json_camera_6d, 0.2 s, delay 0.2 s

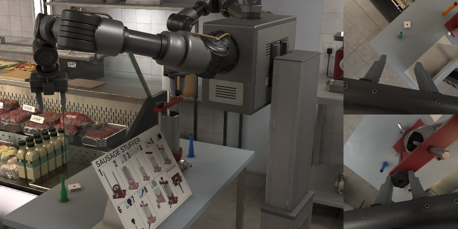R 24 -94 2024, 0 96 29, -84 16 -52, 32. L -387 -27 1554, -5 78 62, 99 -4 13, 60. Base. Camera 842, 0 -96 -29
{"right": {"position": [0.024, -0.094, 2.024], "rotation": [0.541, 0.244, -0.805, -0.841, 0.163, -0.516], "gripper": 0.032}, "left": {"position": [-0.387, -0.027, 1.554], "rotation": [-0.129, -0.625, 0.770, 0.990, -0.044, 0.130], "gripper": 0.060}, "base": [0.000, 0.000, 0.000]}

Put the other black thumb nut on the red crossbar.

{"right": {"position": [0.024, -0.088, 2.025], "rotation": [0.541, 0.244, -0.805, -0.841, 0.163, -0.516], "gripper": 0.000}, "left": {"position": [-0.387, -0.027, 1.554], "rotation": [-0.129, -0.625, 0.770, 0.990, -0.044, 0.130], "gripper": 0.060}, "base": [0.000, 0.000, 0.000]}
